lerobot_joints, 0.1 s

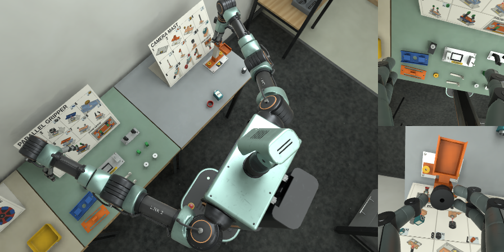R joints 39 50 51 37 -100 -122, 495 -653 218, 0 0 -100, -5 100 0, 36, tips 0 -27 145, 12 26 146, -12 26 146. L joints 71 8 33 3 -105 83, 695 318 306, 0 0 -100, 0 -100 0, 126, tips 0 75 145, 12 -74 147, -12 -74 147. Torso joints 835. Base. Camera 156 247 1434, 16 -30 -94, -84 -54 3
{"right_j1.pos": 39.2, "right_j2.pos": 49.8, "right_j3.pos": 50.9, "right_j4.pos": 37.3, "right_j5.pos": -99.9, "right_j6.pos": -122.2, "right_grip.pos": 29, "right_thumb_x.pos": 0.0, "right_thumb_y.pos": -27.3, "right_thumb_z.pos": 145.4, "right_index_x.pos": 11.5, "right_index_y.pos": 25.9, "right_index_z.pos": 146.2, "right_middle_x.pos": -11.5, "right_middle_y.pos": 25.9, "right_middle_z.pos": 146.3, "left_j1.pos": 71.2, "left_j2.pos": 7.7, "left_j3.pos": 33.5, "left_j4.pos": 2.5, "left_j5.pos": -104.8, "left_j6.pos": 83.3, "left_grip.pos": 100, "left_thumb_x.pos": 0.0, "left_thumb_y.pos": 75.1, "left_thumb_z.pos": 145.5, "left_index_x.pos": 11.5, "left_index_y.pos": -74.1, "left_index_z.pos": 146.5, "left_middle_x.pos": -11.5, "left_middle_y.pos": -74.1, "left_middle_z.pos": 146.5, "t1.pos": 834.9, "forward.pos": 0.0, "left.pos": 0.0, "turn_left.pos": 0.0}

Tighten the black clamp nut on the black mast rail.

{"right_j1.pos": 39.7, "right_j2.pos": 49.6, "right_j3.pos": 50.5, "right_j4.pos": 36.8, "right_j5.pos": -99.9, "right_j6.pos": -148.9, "right_grip.pos": 28, "right_thumb_x.pos": 0.0, "right_thumb_y.pos": -25.4, "right_thumb_z.pos": 145.4, "right_index_x.pos": 11.5, "right_index_y.pos": 25.1, "right_index_z.pos": 146.1, "right_middle_x.pos": -11.5, "right_middle_y.pos": 24.0, "right_middle_z.pos": 146.3, "left_j1.pos": 71.3, "left_j2.pos": 7.8, "left_j3.pos": 33.4, "left_j4.pos": 2.5, "left_j5.pos": -104.8, "left_j6.pos": 83.3, "left_grip.pos": 100, "left_thumb_x.pos": 0.0, "left_thumb_y.pos": 75.2, "left_thumb_z.pos": 145.4, "left_index_x.pos": 11.5, "left_index_y.pos": -74.1, "left_index_z.pos": 146.5, "left_middle_x.pos": -11.5, "left_middle_y.pos": -74.1, "left_middle_z.pos": 146.5, "t1.pos": 834.9, "forward.pos": 0.0, "left.pos": 0.2, "turn_left.pos": 0.0}
